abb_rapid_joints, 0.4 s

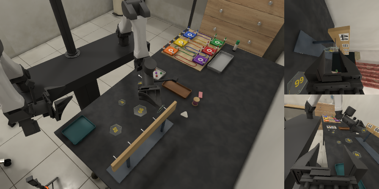R joints -14 26 138 55 16 47, 276 -176 924, 6 97 -22, 100 -5 4, 75. L joints 19 38 126 -57 74 -99, 575 118 878, 78 -56 -29, 19 -23 96, 43. Camera 891 -282 1547, -48 43 -76, 65 76 2
T_ROB_R: MoveAbsJ [-14.1,26.4,138.2,54.6,16.5,47.2], vmax, fine, tool0;
T_ROB_R: g_MoveTo 75.0;
T_ROB_L: MoveAbsJ [18.8,38.5,126.4,-57.5,73.6,-99.3], vmax, fine, tool0;
T_ROB_L: g_MoveTo 43.0;

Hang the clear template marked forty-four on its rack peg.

T_ROB_L: MoveAbsJ [18.2,39.6,124.5,-56.6,73.0,-99.5], vmax, fine, tool0;
T_ROB_L: g_MoveTo 33.0;
